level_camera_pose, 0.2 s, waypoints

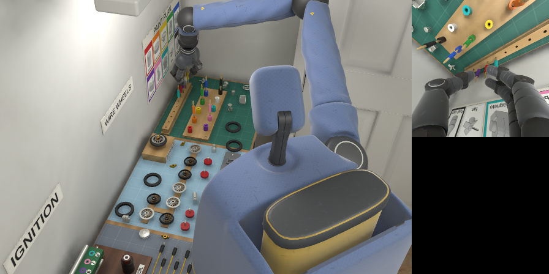R -73 1107 1643, -5 94 34, -81 16 -57, 22, tips 0 -23 176, 15 21 178, -15 22 178. Base. Camera 1249, 1 66 75, 100 -1 0
R482777661495594534419516443022t500500500i500500500m500500500 B500500500

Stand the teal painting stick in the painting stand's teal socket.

R477778658490594533428516433022
